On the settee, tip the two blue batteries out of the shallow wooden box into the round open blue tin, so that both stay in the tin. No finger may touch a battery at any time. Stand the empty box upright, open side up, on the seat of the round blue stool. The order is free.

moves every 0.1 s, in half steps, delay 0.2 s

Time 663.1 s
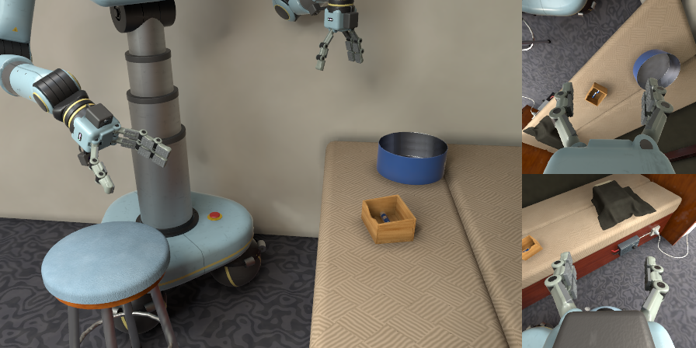C527 R447601451570551451441505420104e357571540 L551590581500600500580500560104e524558651

hold
L502504501501504496500
L508512501503510493500
L513522499503518486500
L520530497506524479500
L523536496507528475500
L523536496510530474500
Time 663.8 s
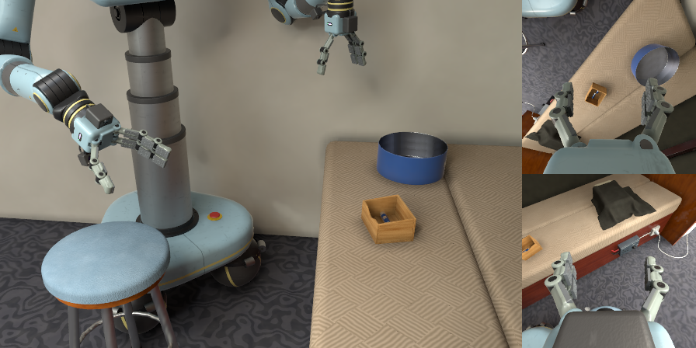C527 R447602451570552451441505420104e357571540 L554594581509600502586491551104e519562649

L521536495512532474500
L520534492512530473500
L521534491512530473500
L519532490512530473500
L519532490512530473500
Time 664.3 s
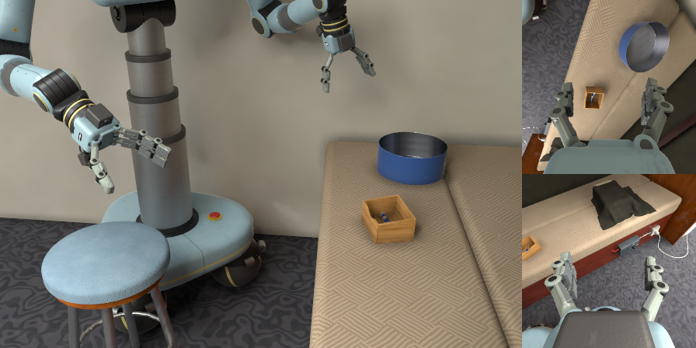C527 R447602451570552451441505420104e357571540 L559603579531595507592468525104e504570642

L518530487512530473500
L518530487514530473500
L516528487514530473500
L514526484514528473500
L513526483514528473500
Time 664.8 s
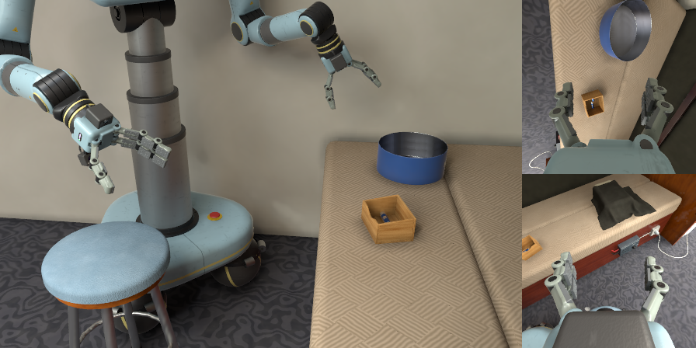C527 R447602451570552451441505420104e357571540 L564611576552585506585448496104e490574638

L511526481516528474500
L511524481516530474500
L510522480516530474500
L507522481516530474500
L508522479516528474500
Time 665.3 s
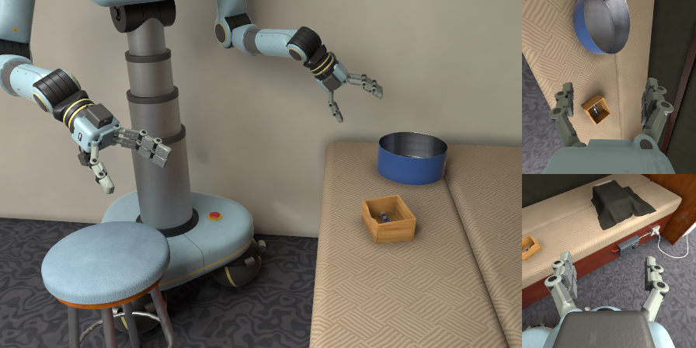C527 R447602451570552451441505420104e357571540 L566617572570571502568434468104e479575635

L508522478516530474500
L507520477515530476500
L504520478515530476500
L504518478515530476500
L503518475517530477500
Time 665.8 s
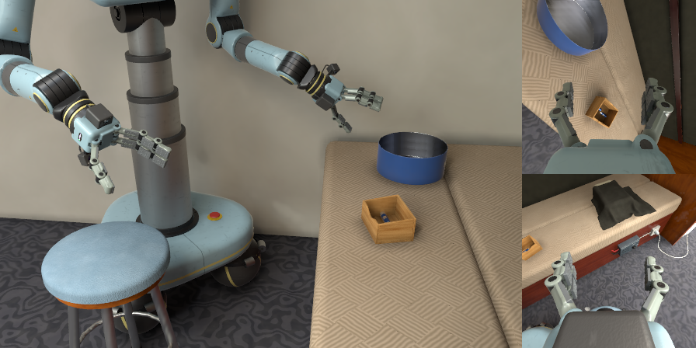C527 R447602451570552451441505420104e357571540 L568623566583555491542429444104e474575633

L503514482513522483500
L500508489505512491500
hold
L500498500500500500500
hold
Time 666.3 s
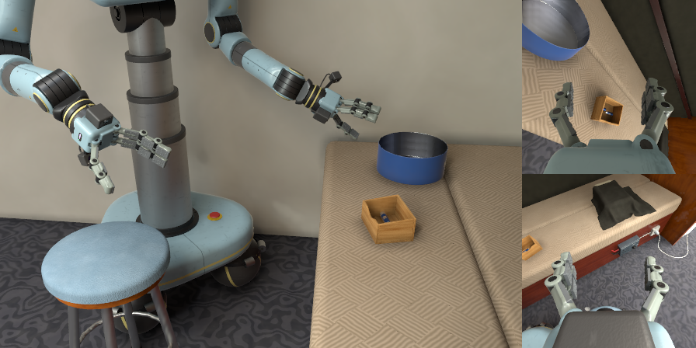C527 R447602451570552451441505420104e357571540 L568626562587546482523430432104e473575633

hold
hold
hold
L499498502
L501498503
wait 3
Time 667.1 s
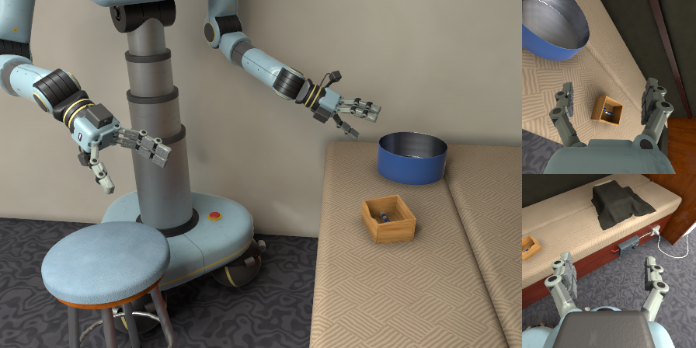C527 R447602451570551451441505420104e357571540 L568626563587546482524430432104e474575633

L500506489507512492500
L501510479513524483500
L500514472518530479500
L500512472518530479500
L498512471518530479500
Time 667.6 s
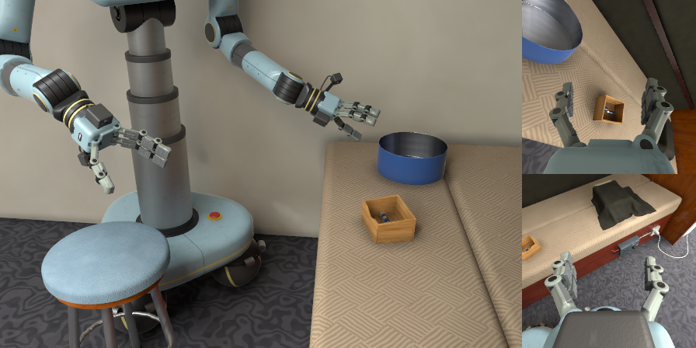C527 R447602451570552451441505420104e357571540 L569627560588540474508434425104e474575633

L500510472518532479500
L500510470520532482500
L500508470520532482500
L500508472519532484500
L498508471521532484500
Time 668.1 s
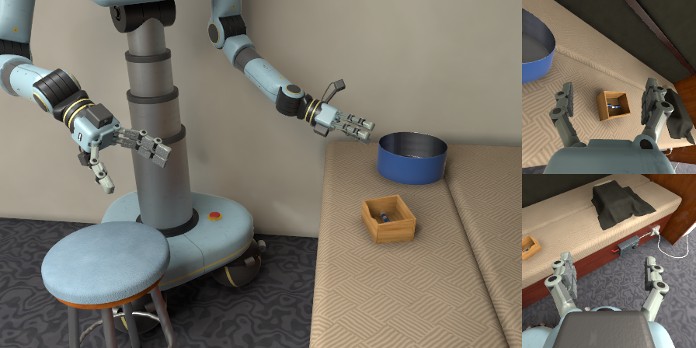C527 R447602451570552451441505420104e357571540 L568630552584532457477449417104e477575632

L499506470521532484500
L500504470520532486500
L502504473521532489500
L500502472521534489500
L500502472521534489500
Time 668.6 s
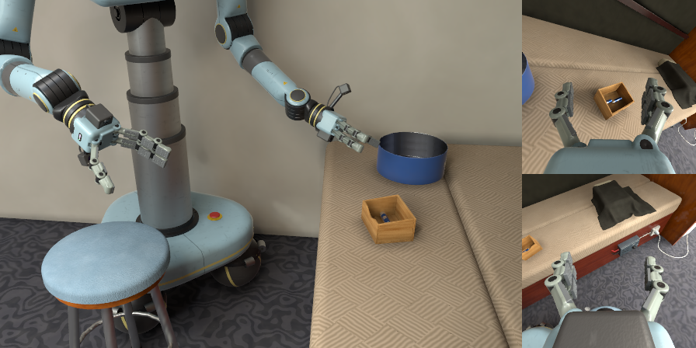C527 R447602451570552451441505420104e357571540 L568632545574531440449469420104e483575633

L502502473523534489500
L502500473523532489500
L502500473522534491500
L500500472522534491500
L503500474522534491500
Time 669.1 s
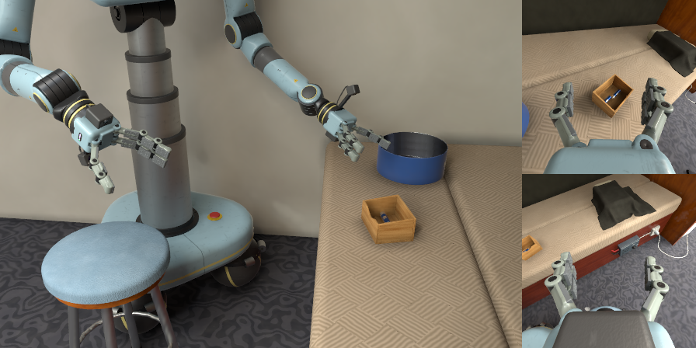C527 R447602451570551451441505420104e357571540 L568633538557538428425489435104e490575633

L501502475522532491500
L500500477522532491500
L498500478522530491500
L499498478522528491500
L500498483518522492500
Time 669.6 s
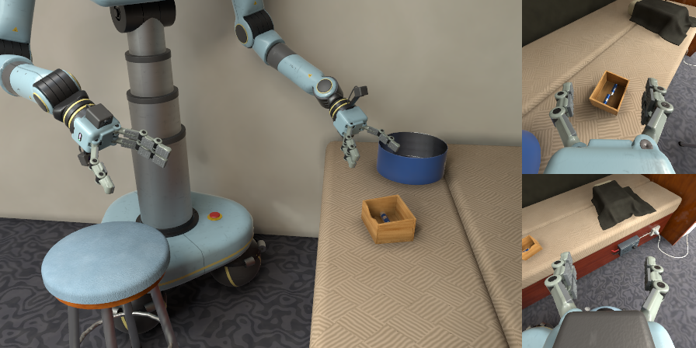C527 R447602451570552451441505420104e357571540 L569634532539550423410506458104e497573631

L500498487513516494500
L498500495507508498500
hold
hold
hold
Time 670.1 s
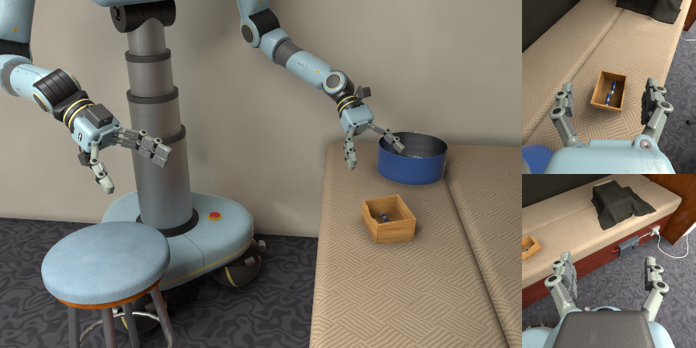C527 R447602451570552451441505420104e357571540 L569634530532556424406513470104e501573628

L500500500
R499510502e498510499 L500512500e502510501
R499528502e498526499 L499528502e502528501
R499548502e498542499 L497546501e502542501
R500552500e500546500 L500552500e503548499
R500550500e499546497 L500552500e503548499
R500540500e497544497 L500542500e501546503
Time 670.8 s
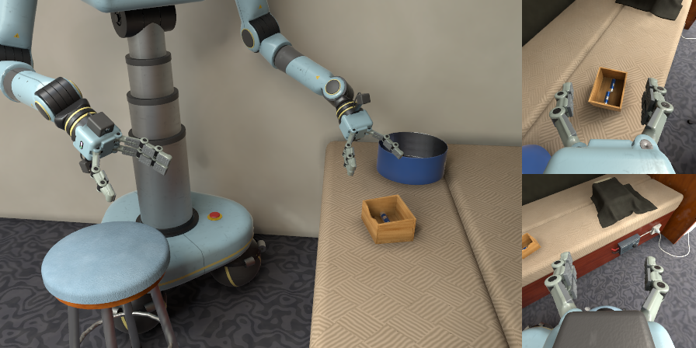C527 R447608451570552451441505420104e357577541 L568640530532556424406513470104e501580628

R500524500e496534494 L500522500e502538507
R501506498 L501504498
hold
hold
hold
